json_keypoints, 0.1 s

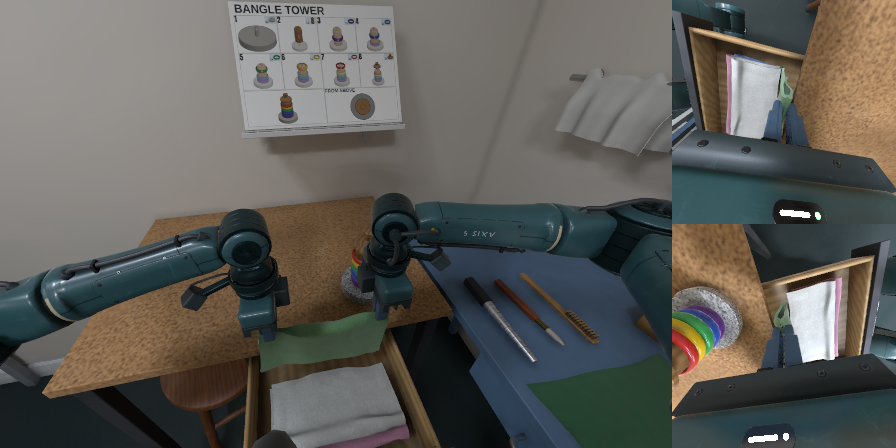R 390 -161 894, -1 0 -100, -100 0 1, 4. L 394 45 891, -1 0 -100, 100 1 -1, 7. Base. Head -12 35. Camera 116 -18 1304, 80 -17 -57, -21 -98 0
{"right": {"points": [391.9, -161.1, 1013.8, 402.5, -161.2, 893.6, 378.4, -161.1, 893.9]}, "left": {"points": [395.5, 45.1, 1011.1, 407.9, 45.5, 891.0, 380.6, 45.2, 891.2]}, "base": [0.0, 0.0, 0.000], "head": [-0.208, 0.609]}

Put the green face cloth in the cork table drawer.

{"right": {"points": [392.6, -161.3, 987.8, 401.4, -161.4, 867.7, 381.4, -161.3, 867.9]}, "left": {"points": [395.5, 45.2, 984.1, 407.7, 45.5, 864.0, 380.8, 45.3, 864.2]}, "base": [0.0, 0.1, 0.000], "head": [-0.208, 0.611]}
